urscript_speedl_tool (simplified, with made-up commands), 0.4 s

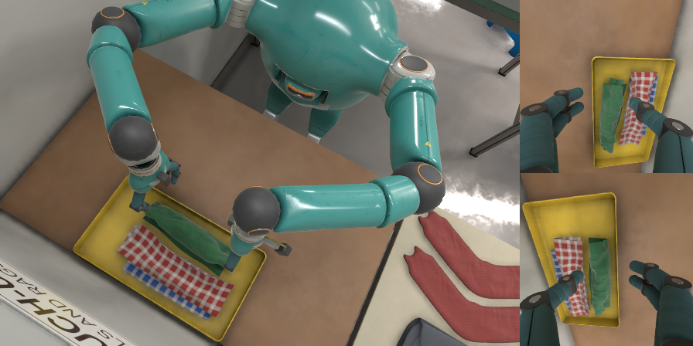R -179 717 193, -5 99 -10, 50 11 86, 65, tips 0 -42 145, 12 40 147, -12 40 147. L 14 715 76, -6 99 -11, -50 -12 -85, 65, tips 0 42 145, 12 -40 146, -12 -41 147. Base. Camera 1669, 6 95 32, 100 -7 0

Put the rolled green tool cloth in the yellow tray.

right: speedl(in_tool([0.007, 0.117, -0.053, 0.14, 0.01, 0.00]), a=5)
right: rq_move(94)
right: set_thumb([0.000, -0.015, 0.000])
right: set_index([0.000, 0.015, 0.000])
right: set_middle([0.000, 0.015, 0.000])
left: speedl(in_tool([0.069, -0.120, -0.055, -0.15, 0.00, 0.00]), a=5)
left: rq_move(93)
left: set_thumb([0.000, 0.015, 0.000])
left: set_index([0.000, -0.015, 0.000])
left: set_middle([0.000, -0.013, 0.000])
set_base([0.000, 0.000, 0.000])
